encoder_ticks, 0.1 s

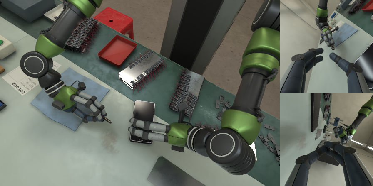R joints 7 13 46 53 -68 -141, 469 -55 86, -14 99 -10, -37 4 93, 0, tips 0 -7 145, 12 6 146, -12 5 146. L joints 8 -3 79 43 -95 -64, 445 60 136, 29 -93 -23, -61 1 -79, 15, tips 0 17 145, 12 -16 146, -12 -15 146. Torso joints 747. Camera 637 151 621, -49 -25 -84, -56 82 9
2132,2195,2574,2649,1275,444,0,0,-7,145,12,6,146,-12,5,146,2135,2019,2943,2535,966,1321,15,0,17,145,12,-16,146,-12,-15,146,747

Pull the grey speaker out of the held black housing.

2132,2195,2574,2649,1275,444,0,0,-5,144,12,3,145,-12,4,145,2145,2034,2875,2578,1032,1156,15,0,17,145,12,-16,146,-12,-16,146,747
